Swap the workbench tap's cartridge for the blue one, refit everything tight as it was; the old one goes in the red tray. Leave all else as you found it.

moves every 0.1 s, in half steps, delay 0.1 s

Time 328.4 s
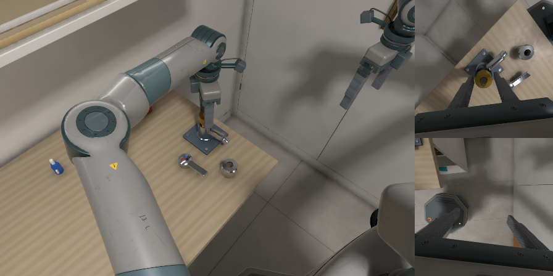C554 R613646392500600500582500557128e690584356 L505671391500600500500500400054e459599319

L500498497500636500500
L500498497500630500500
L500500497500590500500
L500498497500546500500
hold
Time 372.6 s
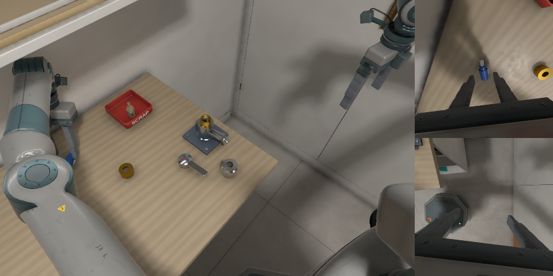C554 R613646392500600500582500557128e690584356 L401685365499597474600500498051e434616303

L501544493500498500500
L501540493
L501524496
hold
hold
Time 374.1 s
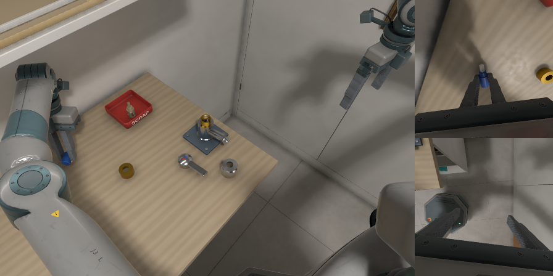C554 R613646393500600500582501557128e690584356 L401687364499598480600501497023e428615296

L507480488538512495500
L510480490543512494500
L510480490545512493500
L510480490545512493500
L512482489545514493500
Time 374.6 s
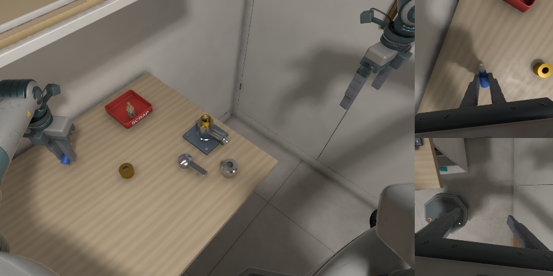C554 R613645392500600500582500557128e690584356 L403683362501599510599500488023e413612270

L512484489546514491500
L512486489546514491500
L512488489544512490500
L513490490544512490500
L515494489544514487500
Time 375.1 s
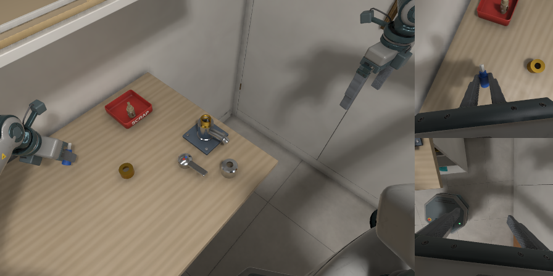C554 R613645392500600500582500557128e690584356 L405680360509590543598501478023e405618247

L515496489544514487500
L513498487544514487500
L513500487544514487500
L513504485544514484500
L513506485544514484500
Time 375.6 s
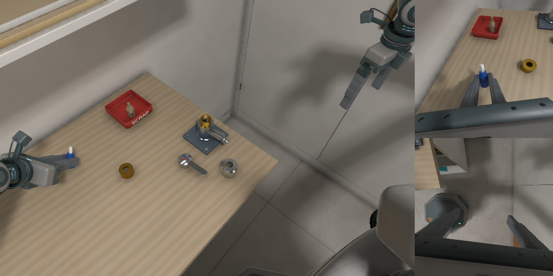C554 R613645392500600500582500557128e690584356 L409680358523570568595500468023e404630228

L513508485542512483500
L513508485542512483500
L514510483542512483500
L512512482542512483500
L511514483537512484500
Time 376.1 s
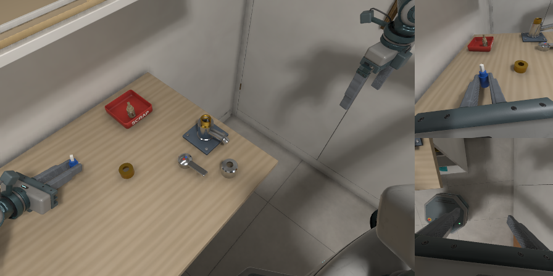C554 R613645392500600500582500557128e690584356 L411683355537542583591500459023e407645217

L507522488525508489500
L505524494
L504518498
hold
hold
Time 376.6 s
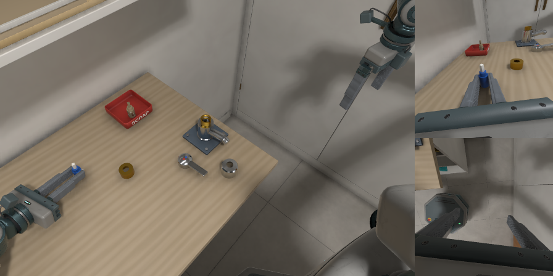C554 R613645392500600500582500557128e690584356 L412687354542531585590500456023e409654215

hold
L501502498
L500506500
L500508500
L501506498500500500527
hold
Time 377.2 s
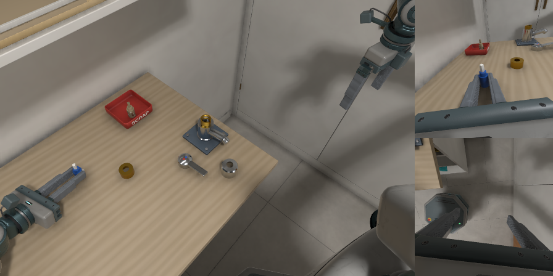C554 R613645392500600500582500557128e690584356 L412688354542531585590500456023e409655216

hold
hold
L501498498499498502500
L500492500488492505500
L498482499477486509500
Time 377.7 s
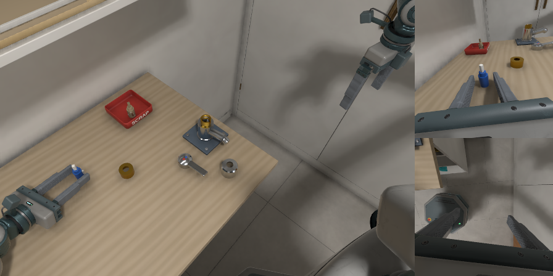C554 R613645392500600500582500557128e690584356 L412689354541532585590500456050e409653215

L500474497469480513500
L501474496467478515500e479398503
L501474496466478513500
L500474497466478510500
L497476497464478509500
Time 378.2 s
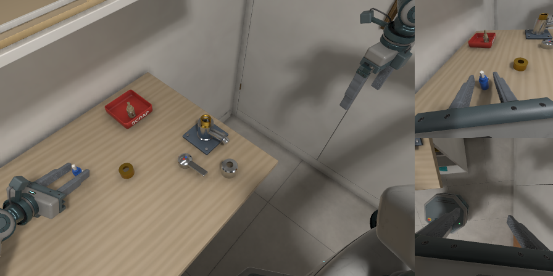C554 R613645392500600500582500557128e690584356 L412684354525554580595500470050e405633216

L497478497464476509500
L497478497462476508500
L498480496462476508500
L498480496462476505500
L498482496462476505500
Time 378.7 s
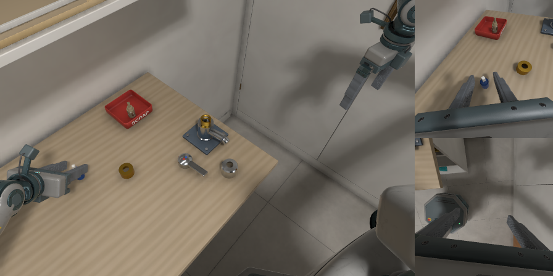C554 R613645392500600500582500557128e690584356 L412680353509576565599500487050e404621226

L500482497462478502500
L500484497462478502500
L501484496462478500500
L501484496462478500500
L501484496463478498500e518456585
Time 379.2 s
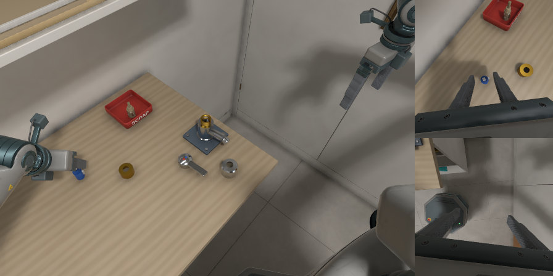C554 R613645392500600500582500557128e690584356 L411676353499591541600500504050e405611242

L501488496463478498482
L500488497463478495500
L501490496463478495500
L501492496464478494500
L501492496467478493500
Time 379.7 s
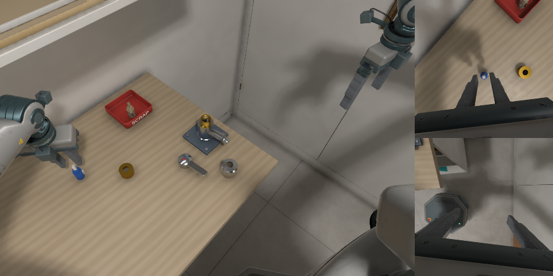C554 R613645392500600500582500557128e690584356 L412674353497599513598500521032e410604260

L501494496477484494500
hold
hold
hold
hold
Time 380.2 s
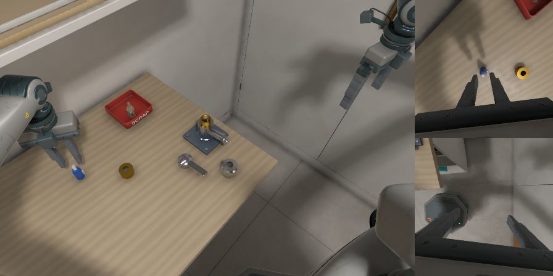C554 R613645392500600500582500557128e690584356 L412674352500600500596500530032e413603267

hold
hold
L498498499
hold
L498500499
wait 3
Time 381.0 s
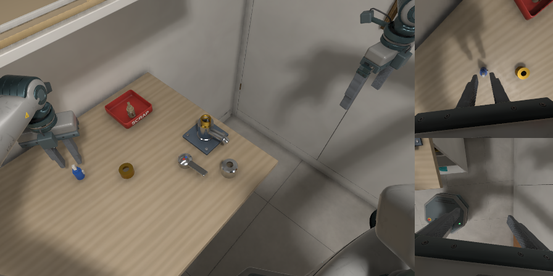C554 R613645392500600500582500557128e690584356 L412674352500600500596500529032e413604267

L500514497500502500500
L499532494500504500500
L499542494
L498538496
L500524497
hold
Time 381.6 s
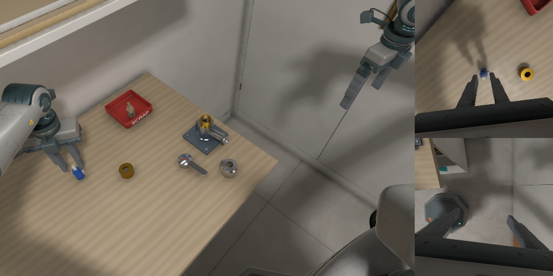C554 R613645392500600500582500557128e690584356 L411681352500600500596500528032e412607267

hold
L501498498500500500468
hold
hold
hold
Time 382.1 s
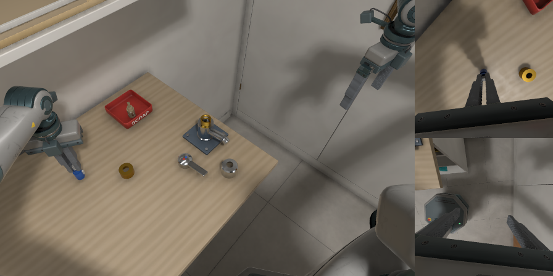C554 R613645392500600500582500557128e690584356 L411681352500600500596500528007e412607267

L500494497
L506474499500506500500
L517452504500514500500
L550440515500522500500
L582440523500530500500e522462533
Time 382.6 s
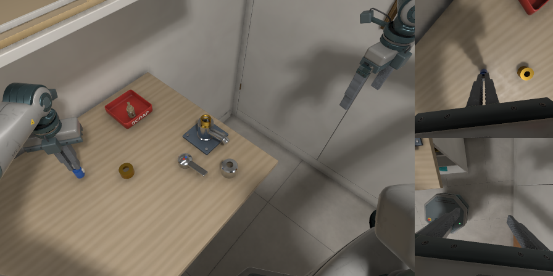C554 R613645392500600500582500557128e690584356 L413677353500600500597500523007e413604268

L610452533500534500500
L623462539500536500500
L629472541500536500500
L629474541500536500500
L629476541500534500500
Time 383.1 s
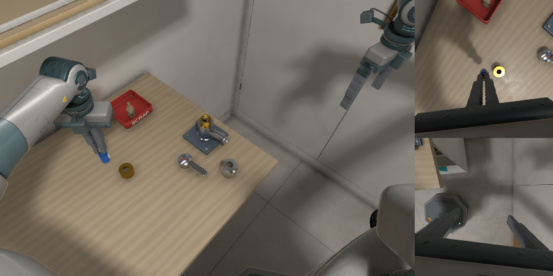C554 R613646392500600500582500557128e690584356 L438668361499600500600501497007e420598280

L629476541501534498500
L631476543501536498500
L631476543501536498500e563482575
L631476543500536500500
L629472544500534500500
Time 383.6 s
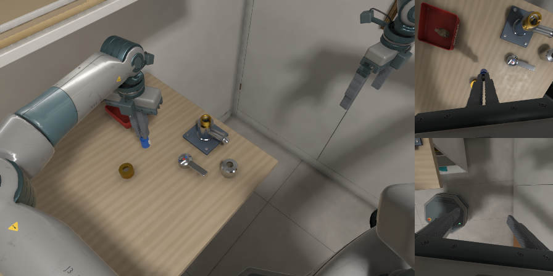C554 R613646392500600500582500557128e690584356 L466663371499600500596501470007e432594296

L627468547501536498500
L621464551501536498500
L616462557501536498500
L610468562500534500500
L591486556500534500500
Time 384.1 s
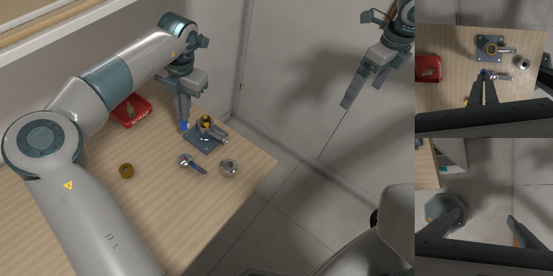C554 R613645392500600500582500557128e690584356 L493656383500600500584500446007e452591312

L565506543500534500500
L535512524503524500500
hold
hold
hold
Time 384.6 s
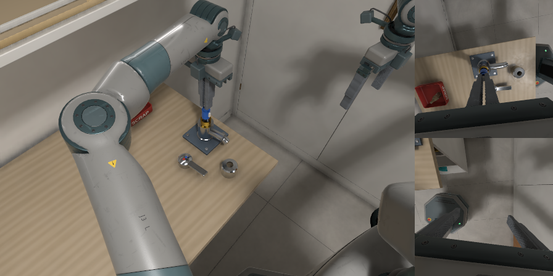C554 R613646392500600500582500557128e690584356 L505656391500600500573500431007e460593318

hold
L500506497
L500512497
L497518497
L497522497
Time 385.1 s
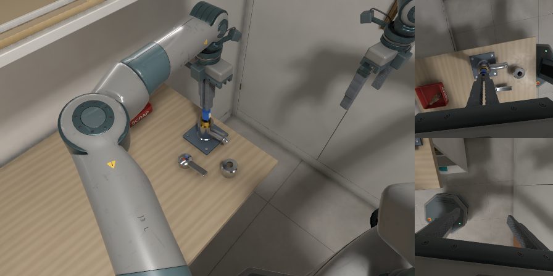C554 R613646392500600500582500557128e690584356 L505658391500600500573500431007e460594318

L500524497
L500526497
L500524497
L500520497
L500512497
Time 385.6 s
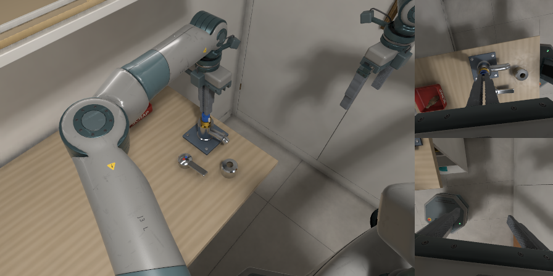C554 R613646392500600500582500557128e690584356 L504663391500600500573500431007e459598319

hold
hold
hold
L500504497500500500518
hold
